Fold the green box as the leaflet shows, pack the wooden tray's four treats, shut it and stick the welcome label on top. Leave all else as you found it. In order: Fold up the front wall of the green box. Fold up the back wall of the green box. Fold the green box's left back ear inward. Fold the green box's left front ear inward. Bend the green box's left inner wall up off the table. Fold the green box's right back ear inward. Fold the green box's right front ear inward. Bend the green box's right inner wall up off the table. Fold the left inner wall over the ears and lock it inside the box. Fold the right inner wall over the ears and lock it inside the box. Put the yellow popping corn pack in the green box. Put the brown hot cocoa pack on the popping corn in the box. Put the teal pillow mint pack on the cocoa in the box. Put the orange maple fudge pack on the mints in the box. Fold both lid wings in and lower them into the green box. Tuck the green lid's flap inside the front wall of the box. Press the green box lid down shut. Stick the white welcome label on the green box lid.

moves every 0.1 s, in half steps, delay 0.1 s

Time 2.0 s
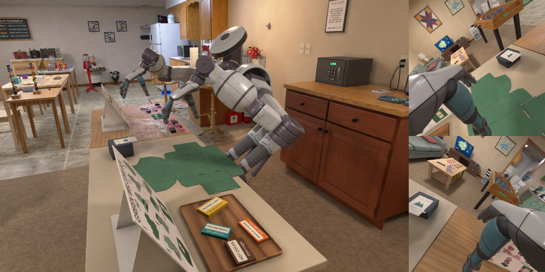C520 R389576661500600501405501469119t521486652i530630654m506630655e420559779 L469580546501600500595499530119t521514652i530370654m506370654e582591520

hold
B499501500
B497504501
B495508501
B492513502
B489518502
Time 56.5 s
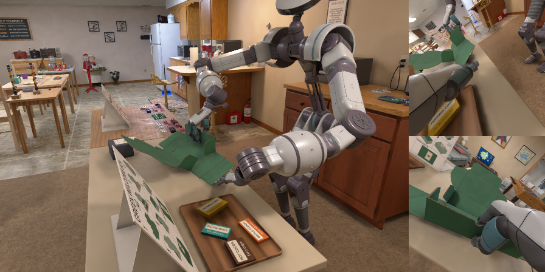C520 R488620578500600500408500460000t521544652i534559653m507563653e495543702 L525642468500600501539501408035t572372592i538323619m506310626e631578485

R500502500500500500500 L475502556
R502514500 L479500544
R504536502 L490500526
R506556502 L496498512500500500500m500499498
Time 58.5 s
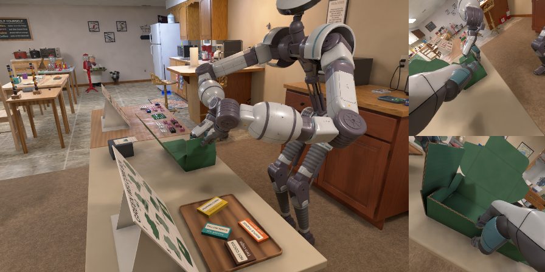C520 R490637579499600499408499461000t522543652i534559653m506562653e498552701 L509613506500600499539499408034t572372592i538323619m506312627e623578487

hold
hold
Lt504502501i499502503m500501501
Lt521521513i497512513m500508508
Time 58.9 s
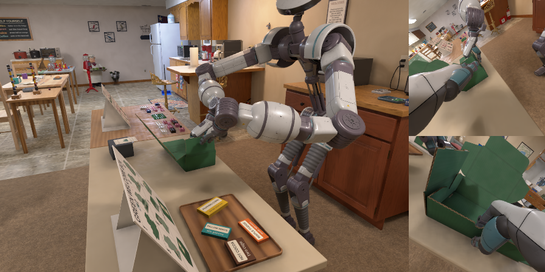C520 R490637579499600499408499461000t522543652i534559653m506562653e498552701 L509613507500600500539500408035t572372592i538323619m506310625e623578487

Lt526555535i495526524m499522517
Lt501589553i494537527m499537522
Lt450607549i495534520m500538518
Lt427589526i497522511m500533511
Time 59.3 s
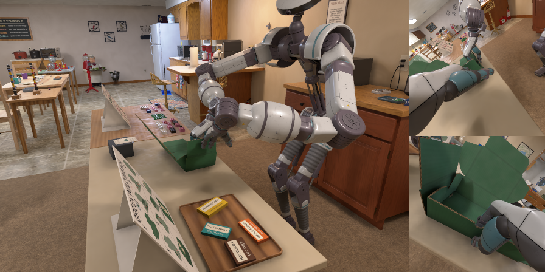C520 R490637579499600499408499461000t522543652i534559653m506562653e498552701 L509613507500600500539500408073t592442638i532355647m506342647e623578487

Lt449550506m500522505
Lt474523496m500516502
Lt489508497m500510500
Lm500506500
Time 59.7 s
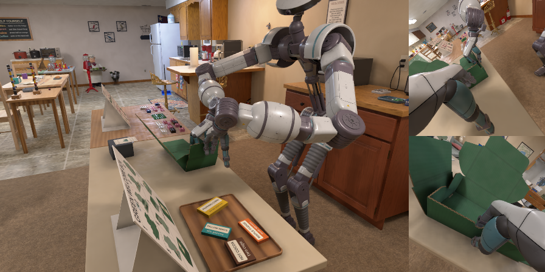C520 R490637579499600499408499461000t522543652i534559653m506562653e498552701 L509613507500600500539500408119t526512653i530370653m506373655e623578487

Lm500502500
Lm500499500
Lm500497500
Lm500496500
L498498500t500493502i500504501m500503500
L498466500t500489502i500508501m500507500
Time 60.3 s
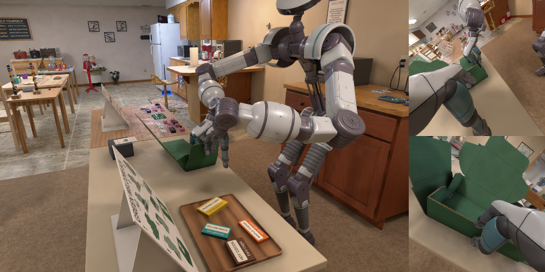C520 R490637579499600499408499461000t522543652i534559653m506562653e498552701 L509613507500600500539500408119t521513652i530370653m506374655e623578487

L498428502500496500500t500487501i500510501m500509500
L498420510502486498500t500488500i500510500m500509500
L500442522506474494500t500490500i500510500m500510500
L500466530506468494500t500490500i500509500m500511500
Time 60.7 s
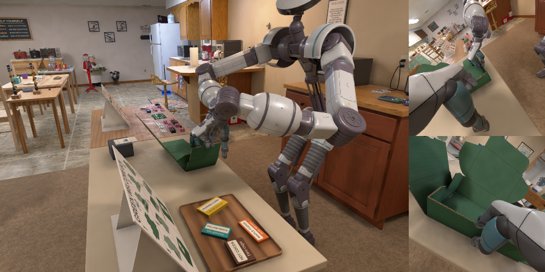C520 R490637579499600499408499461000t522543652i534559653m506562653e498552701 L509600508500600501545500411093t521498653i530384655m506385655e623575485

L500482530506466494500t500489500i500510500m500511500
L500492532506464496500t500489500i500510500m500511500
L500498532508464496500t500490500i500511500m500510500
L500498532506466496500t500491500i500511500m500510500
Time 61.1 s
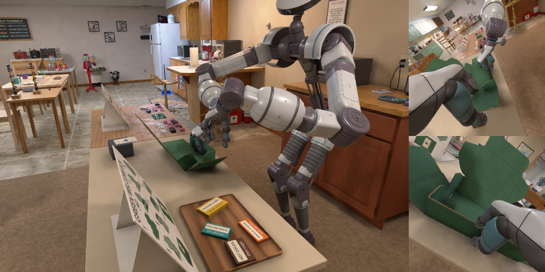C520 R490637579499600499408499461000t522543652i534559653m506562653e498552701 L510596515504600505566501424066t521485653i529397655m506399655e627577485

L500500530506466494500t500491500i500511500m500511500
L500500530506464496500t500491500i500511500m500511500
L500500532508464496500t500491500i500506500m500505500
L500502534508466496500t500497500i500506500m500504500
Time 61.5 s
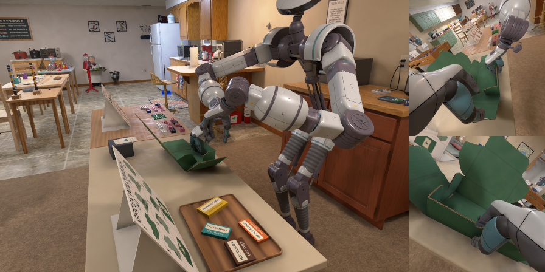C520 R490637579499600499408499461000t522543652i534559653m506562653e498552701 L510595522505599510582502443041t521474653i529411655m506413655e631579486

R502518502500500498500 L498504534506466496500t500497500
R500518504494498494500 L498510536506466496500m500502499
R500516504486496492500 L495510538506466498500t500492498i500505499m500504499
R500516506480496490500 L493514540508466498500t500498500i500501500m500501500
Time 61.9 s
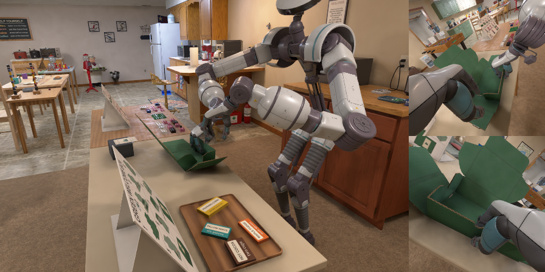C520 R490637579501600496408500460000t522543652i534559653m506561653e499552704 L510596529505599516594501465033t521469653i529415655m506416654e634583488

R500516506476496488500e515510550 L491516542508464498500m500499500
R498514506476496488500 L489522544508464500500
R500514506476496488500 L487526546506466500500
R500514506476496486500 L487530548508466500500
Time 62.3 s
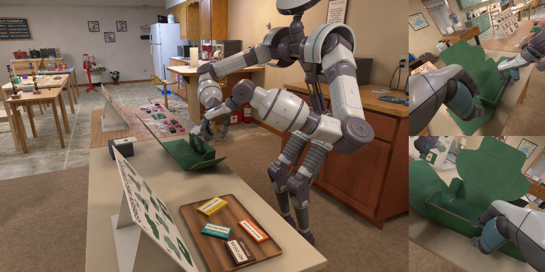C520 R489637579508598482410499457000t522543652i534560654m506560651e501553713 L509599538501597522599502489032t521468653i529416655m506416654e635589493

R500514506476498486500 L485528548508466500500
R502514504482498490500t503528489m500496500 L487530548508466500500
R502514502490500494500 L487528548506464502500
L487530550506464502500
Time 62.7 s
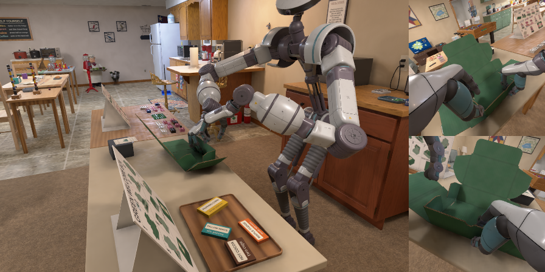C520 R489636579514595471411499455000t522542652i534559653m506559650e503554719 L506605548495596528599501513032t521468653i529416655m506415654e634598502

R504514502 L487530550506466500500
L487530550508466500500
L487528548508466500500
Rt502529489m501498502 L492520534504478500500
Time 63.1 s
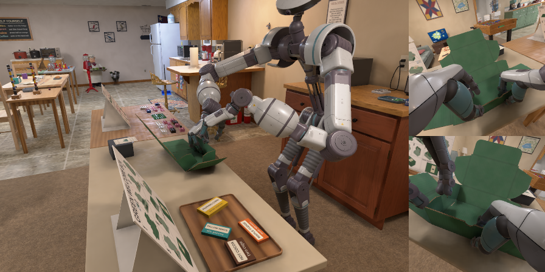C520 R489636579514595471410499455000t522542652i534559653m506559650e504554719 L503610558487594531593500538032t521468653i529416655m506415654e632608515

hold
hold
L498502498500500500500
hold
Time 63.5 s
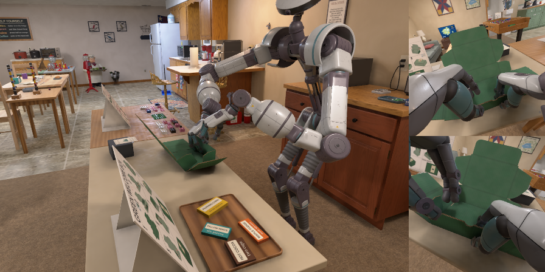C520 R489636579514595471410499456000t522542653i534559653m507559650e504554719 L503612561485594531590500544032t521468653i529416655m506415654e631610517

Rt502525491i495489494m500500502 L498512500
Rt501522492i495491495m499501503 L498534498
Rt501519494i497492496m499502504 L498556498e524508504
Rt501518494 L496566496e526508506
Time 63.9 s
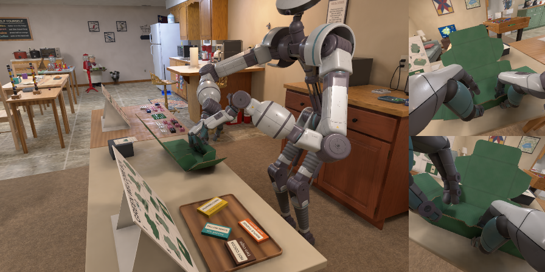C520 R489636579514595471410499456000t522542653i529559653m506560650e504554719 L502616561485594531590500544032t521468653i529416655m506415654e634611518

Rt501517495i500493497m500502504 L494556496t500496500i500504500m500502501e520508506
Rt501516495m500503504 L494542498t500494500i500506500m500504501
Ri500494498 L494530498i500506500m500505500
Rt500516495m500504504 L494522498t500495500i500506500m500506500
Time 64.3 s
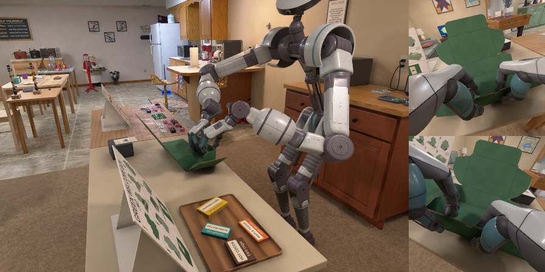C520 R489636579514595470410499456000t521541653i529559653m506560650e504554719 L502626561485594531590500544024t521464653i529421655m506418655e637612519

L496522496t500495500i500506500m500506500
Rt500515496i500495498 L496522498t500495500i500506500m500505500
Rt500515495m499504505 L496524498t500495500i500506500m500506500
L494524498t500495500i500506500m500506500
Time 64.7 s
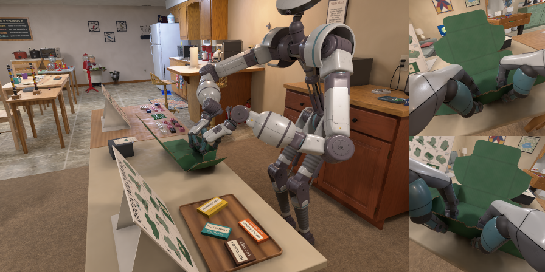C520 R489636580514594470410499456000t521541653i530559653m506560650e504554719 L501630560485594531590500544011t522458654i529428655m506425655e638613520

L494524498t500500499i500507500m500506500
L494522498t500501499m500506499
L496520498t500498499i500502499m500503499
Rt499516495i500496498m500506505 Lt500493499i500503498m500500499
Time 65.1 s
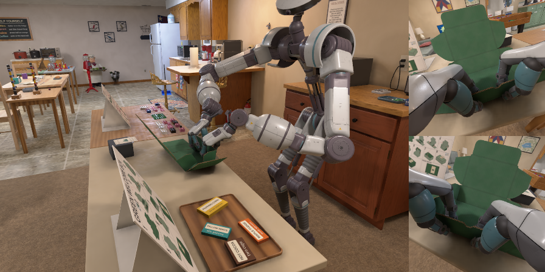C520 R489636579514594470410499456000t521541653i530559653m506559650e504554719 L500634560485594531590500544004t522458653i529435655m506433654e638614521

R502512502t499509498i500498499m500503503 L498508498t501488497i500505497m500500499
R502506502t500501500i500499500m500500501 L496512498t501484496i500508497m500502499
R502502500t500499500i499500500m499500500 L494518496m500503499
Rt500499500 L494522496i500506498
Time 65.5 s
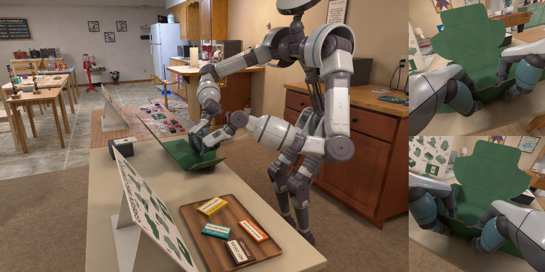C520 R490636580514594470410500456000t521541653i530561654m506561651e504554719 L500635560485594531590500544000t522456653i530438653m506434653e639614521

Rt500499499i500500499m500500499 L496524496t501484495
Rt500498500i500500499m501500499
Rt500495500i501504499m500503499
Rt500493501i500512500m500514502
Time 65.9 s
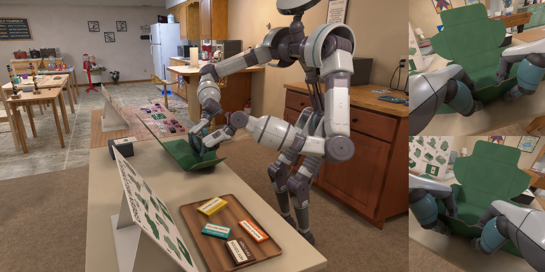C520 R490636580515594470410500456003t521539653i530563654m506563651e504555720 L500635560484594531590501544000t522457653i530439653m506436652e639614521

R498482502t500491500i500521500m500518502e496482506
R494438510t501491500i500520501m500525503e490458518
R490400516500498500500t501494500i500511501m501516502e488436530
R490390526500494500500t500498500m500505502e491428540 L498522498
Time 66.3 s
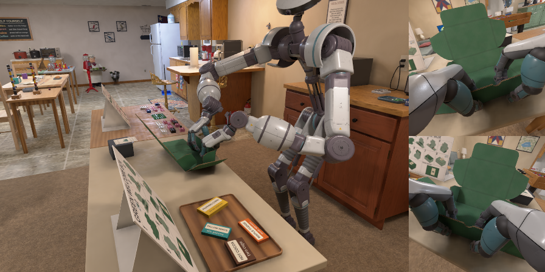C520 R490628581515594469410499456036t521529653i530584654m506586653e503548723 L500635560484594531590500544000t522457653i530439653m506436651e639614521

R484406534502484502500t500501500m500497501
R477440546506472504500t500503500
R473470552508464504500t500503500
R471484554508460504500
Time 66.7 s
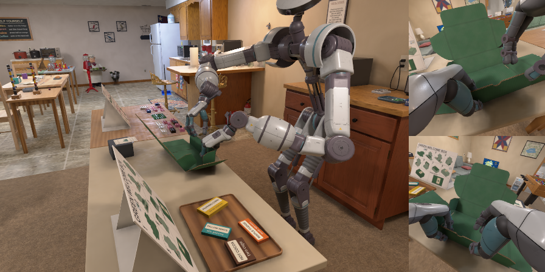C520 R487612589516595474417498444036t522529653i530585655m506586654e503534732 L500635560484594531590501544000t522456653i530439653m506436651e639614521

R471488554508458504500e507436540
R471490554508458506500e508436534
R469490554506460506500e508438528
R467492554506460506500e510450526
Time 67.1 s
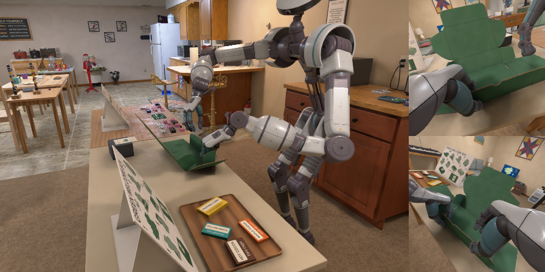C520 R483609601518597484436499423034t522531653i530585655m506585654e505522740 L500635560484594531590500544000t522456653i530439653m506436651e639614521

R461498555506460506500
R453506555504458508500
R445512557502458508500 L496522498496500496500
R441520559502460508500 L496522500488500492500
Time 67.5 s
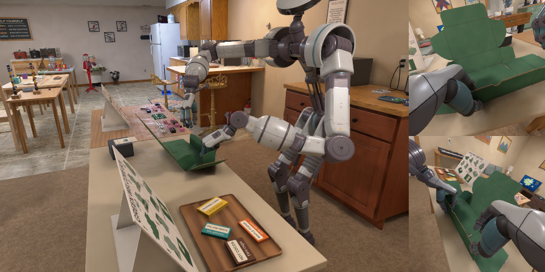C520 R475609613516598491460498408034t522531653i530585655m506585654e507518744 L500635560484594531590501544000t522456653i530439653m506436651e638613521

R439520557502460510500 L496522502480498490500
R437522557502460510500 L494522502476498488500
R437522557502460510500e502522500 L494522502476500486500
R439522559502460510500e498520494 L496522502476500486500
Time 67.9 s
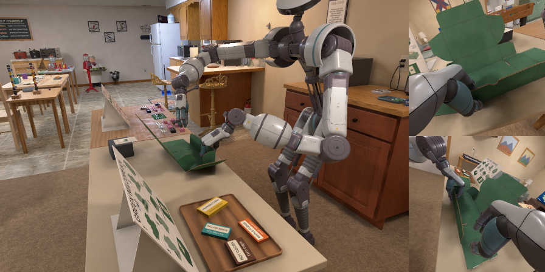C520 R464612625511599496487497401034t522531653i530585655m506585654e509524746 L500636560490598518590501544000t522456653i530438653m506436651e632613522

R439520557502458510500e496518490 L496522502476500488500
R441522557504458510500 L496522502476500488500
R439520557502460510500 L496520500482500488500
R439522557502460510500 L498520498490500492500
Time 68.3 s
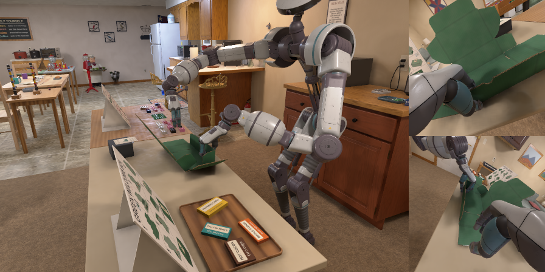C520 R452616637505600499516498401034t522531653i530585655m506585654e508528744 L499636560497600503590501544000t522456653i530438653m506436652e625613524

R449518547502468510500
R474512524504482506500
R490504506
hold
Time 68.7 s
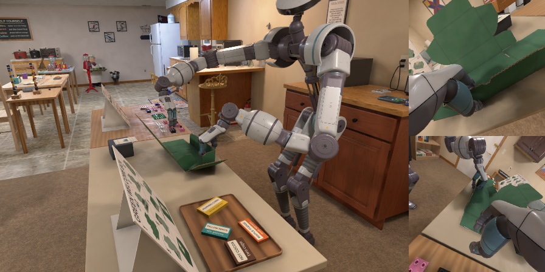C520 R444618646500600499534499406034t522531653i530585655m506585654e507530742 L499636560499600501590501544000t522456653i530438653m506436652e624613524

hold
R498504498500500500500
hold
Rt504502500i500504501m500501500
Rt530513499i501523501m500514504
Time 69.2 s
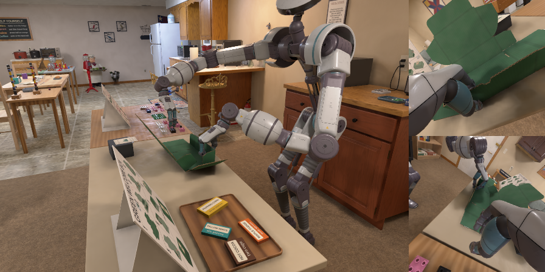C520 R444618646500600500534500406034t522531653i530586655m506585654e507530742 L499636560499600501590501544000t522456653i530438653m506436652e624613524

Rt556538485i504555491m500545505
Rt558561464i506574474m500579488
Rt530572449i506563467m501575476
Rt492563452i503530479m501547475
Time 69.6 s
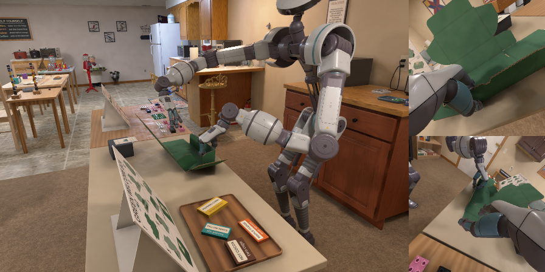C520 R444618645500600500534500406052t591591620i536664633m506663647e507530742 L499636560499600501590501544000t522456653i530438653m506436652e624613524

Rt482537471i501509492
Rt486515490i501506493m500512489
Rt494504498i501505494
R488516494m500507494e492500486 Lt502478492i499510496m500502499
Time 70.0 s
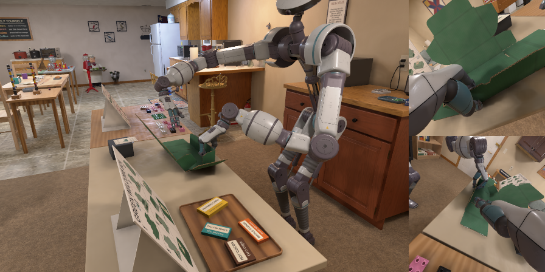C520 R444618646500600500534500406033t574628592i537676621m506687629e507530742 L499636560499600501590501544000t522456653i530438653m506436652e624613524

R468546484t499500501m500503497e479518458 Lt503470488i499515493m500505498
R448572471t499500500e471536432 L498522496t503469488
R438584465m500502498e471548418 Li499516493
R432572463m500502497e471546408
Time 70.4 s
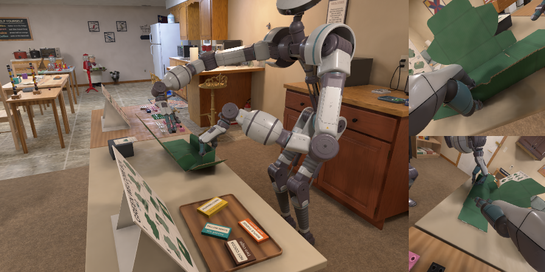C520 R436630641500600500534500406034t572628592i538677619m506688629e502536730 L499636560499600501590501544000t523456653i533440653m506438652e624613524

R427556457m500503496e471544396
R423544447t501500500e472538382 Lt501468487i493512494
R425538437e476536366
R439530427e482530364
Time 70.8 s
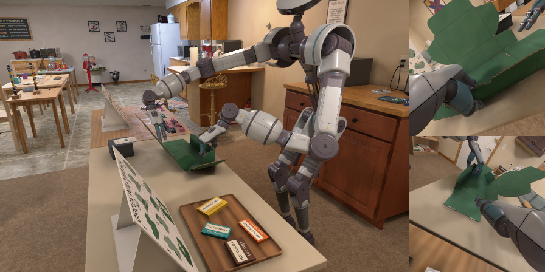C520 R421639632501600499534499406034t573628592i538677619m506687629e497544706 L499636560499600501590501544000t522456653i529439653m506438652e624613524

R465520412e488520382 Li499515493
R497514426502500502500
R530508478502496502500
R552500527500494502500
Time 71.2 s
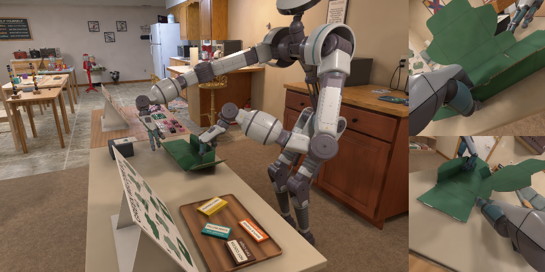C520 R420642619500600500535500406034t573628592i537677620m506687629e495547693 L499636561499600502590501544000t520456653i526440653m506438652e624613524

R565492541500492502500
R570486521498490500500e511476590
R570478497500490498500
R568476475500490498500
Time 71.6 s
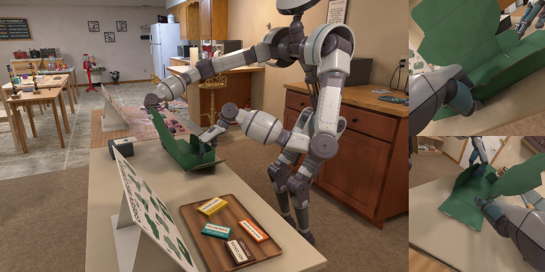C520 R433639624499600500540501409034t573628592i537677620m506687629e497542712 L499636561499600501590501544000t520456653i526439653m506438652e624613524

R563478459500492498500i501501499
R549488445e496490496
R529498430m501503497e490498468
R511512422m501503496e489510446
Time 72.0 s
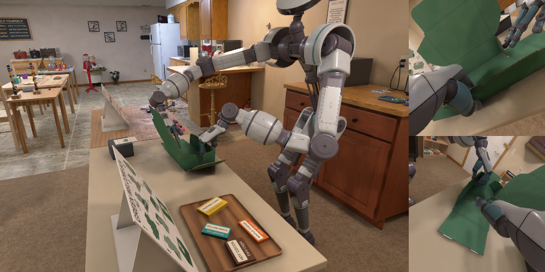C520 R444636614499600500543501410034t573628592i538678619m506687630e497540712 L499636561499600501590501544000t520456653i526439653m506438652e624613524

R495524420m500503496e489520430
R489526438m499503496e493520436 Le502496494
R490516466m499502496e496512464
R496498506e502496508 L502522494
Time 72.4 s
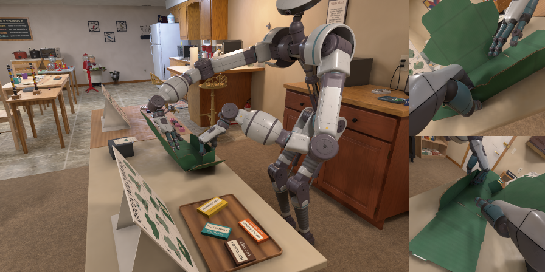C520 R443639602500600500544500410036t573628592i538678619m507690625e495543701 L499636560499600501590501544000t520456653i526439653m506438652e624612523

R507484552e505484556
R501476584m499500499e511476582
R485486596e513486574
R475498578m500499502e511496546
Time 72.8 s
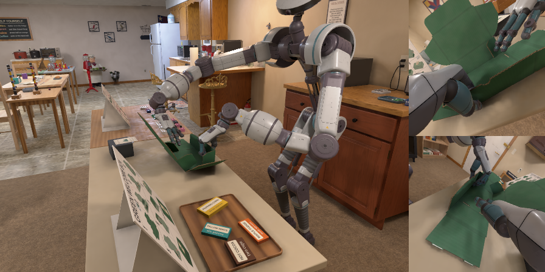C520 R443635616499600500544500410036t573628592i538678619m506691623e497540713 L499636561498600501590501544000t520456653i526439653m506437652e624612523

R481504542m500498504e506500520
Rm500499503
hold
hold
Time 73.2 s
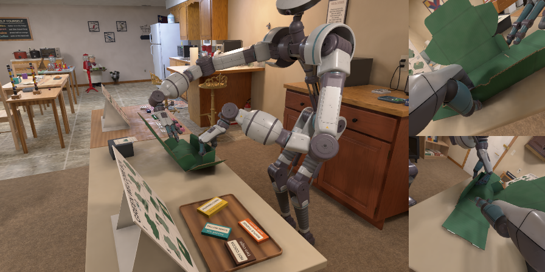C520 R441635621500600500544500410035t573628592i538678619m506690626e498540716 L499636560498600501590501544000t520456653i526439653m506437652e624612523

hold
hold
R498504498
R496506498
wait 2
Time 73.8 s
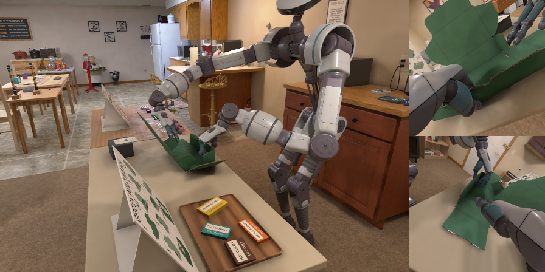C520 R441636621500600500544500410035t573628592i538678619m506690626e498540716 L499636560498600501590501544000t520456653i526439653m506437652e624612523

hold
R507512542
R515520586
R520526618e533496590
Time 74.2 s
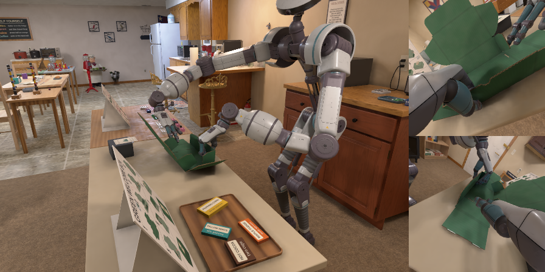C520 R442637626500600501544501410035t573628592i538678619m506690626e500540722 L499636560498600502590501544000t520456653i526439653m506438652e624612523

R527522612e533492586
R547518597e539488591
R573516579500498498500e545488593
R589508563e549482591
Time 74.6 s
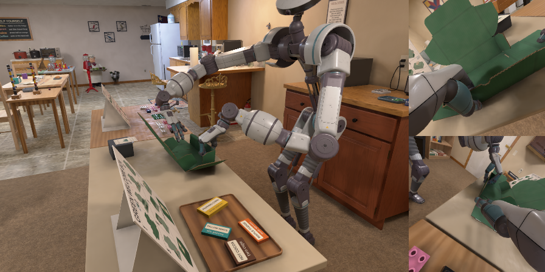C520 R451641648499600500544500410035t573628592i538678619m506690626e508538741 L499636560499600501590501544000t520456653i526439653m506438652e624612523

R597506551e549480583
R590506521
R572506485
R531506442
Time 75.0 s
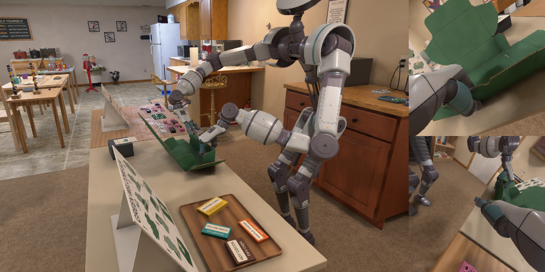C520 R469641655499600500544500410035t573628592i538678619m506690626e516535753 L499636560498600501590501544000t520456653i526439653m506437652e624612523

R487506420
R449504429e459514433
R431504453e463510438
R429502461e467510440
